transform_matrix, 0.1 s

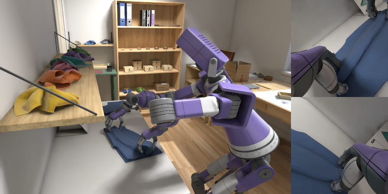R 661 -46 830, 11 9 -99, 77 62 14, 48, tips 15 15 124, 21 78 125, 4 78 125, -13 79 121. L 434 127 830, 11 5 -99, -92 -37 -12, 48, tips 15 -15 124, 21 -78 125, 4 -78 126, -12 -78 121. Base. Camera 311 1074 1460, 13 -93 -33, -99 -15 2
right matrix: -0.624 0.773 0.110 0.661 0.781 0.618 0.090 -0.046 0.001 0.142 -0.990 0.830; gripper: 0.048; thumb: 0.015 0.015 0.124; index: 0.021 0.078 0.125; middle: 0.004 0.078 0.125; ring: -0.013 0.079 0.121
left matrix: 0.374 -0.920 0.115 0.434 -0.928 -0.371 0.049 0.127 -0.002 -0.125 -0.992 0.830; gripper: 0.048; thumb: 0.015 -0.015 0.124; index: 0.021 -0.078 0.125; middle: 0.004 -0.078 0.126; ring: -0.012 -0.078 0.121
base: 0.000 0.000 0.000

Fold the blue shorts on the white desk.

right matrix: -0.638 0.770 0.034 0.655 0.770 0.637 0.032 -0.049 0.003 0.046 -0.999 0.830; thumb: 0.015 0.015 0.125; index: 0.021 0.079 0.125; ring: -0.013 0.078 0.121
left matrix: 0.365 -0.930 0.044 0.431 -0.931 -0.364 0.026 0.120 -0.008 -0.051 -0.999 0.830; index: 0.021 -0.079 0.125; middle: 0.004 -0.078 0.125; ring: -0.013 -0.078 0.122
